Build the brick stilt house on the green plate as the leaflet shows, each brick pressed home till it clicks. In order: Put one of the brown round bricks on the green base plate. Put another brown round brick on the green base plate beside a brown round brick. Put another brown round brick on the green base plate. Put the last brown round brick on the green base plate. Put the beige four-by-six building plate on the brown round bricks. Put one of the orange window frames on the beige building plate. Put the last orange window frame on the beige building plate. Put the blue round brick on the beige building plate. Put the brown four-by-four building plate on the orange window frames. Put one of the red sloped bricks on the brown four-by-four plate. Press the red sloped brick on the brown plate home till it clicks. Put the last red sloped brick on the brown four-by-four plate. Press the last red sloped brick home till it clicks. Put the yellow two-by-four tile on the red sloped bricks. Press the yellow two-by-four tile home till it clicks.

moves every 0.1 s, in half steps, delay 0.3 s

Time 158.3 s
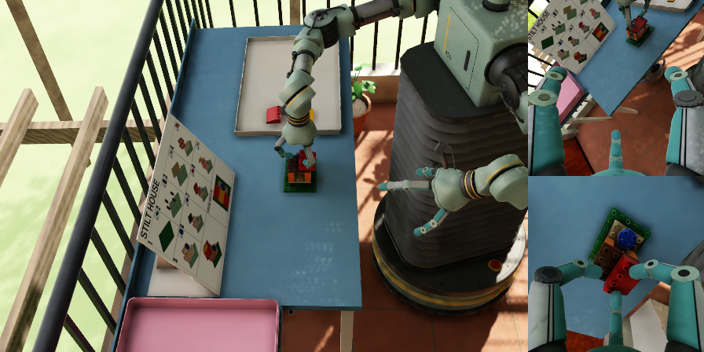C549 R500808533500600500600500493042t500471632i525514632m475514632e521747601 L560763458432564536549502587142t500582647i571459647m429459647e656768431

R501528504
R501532504i501503503m498502503e506532497
R501530504i502503504m497503504e505528493
Ri502503505m497503505
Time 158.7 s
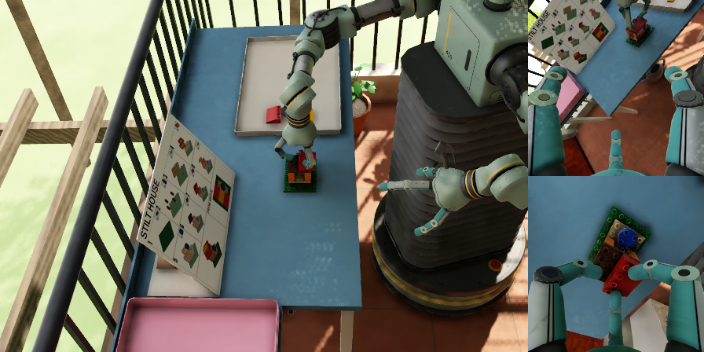C549 R500810533500600500600500493040t500470632i524513630m477513630e521748601 L560763458432564536549502587142t500582647i571459647m429459647e656767431

Ri502504506m496503506
Ri503504507m496504507
Ri503504508
Ri504505508m495504508
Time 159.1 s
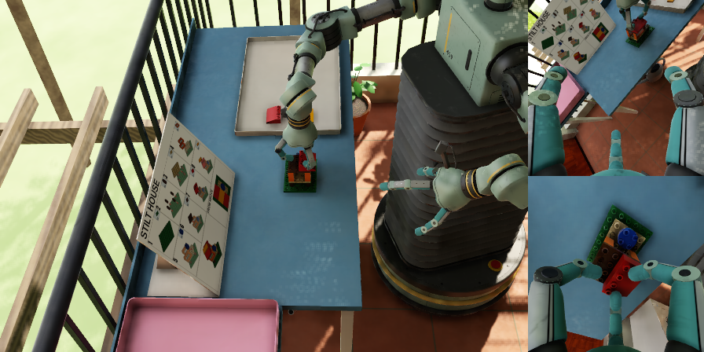C549 R501810533500600500600500493040t500471632i524513629m477513629e521750600 L561763458432564536549502587142t500582647i571459647m429459647e656767431

Rt500498500i506506508m492506508
R501518504i507507508m491506508
R501506504i508507509m490507508
R501492504i509507509m489507508
R503480504i510507508m488506507
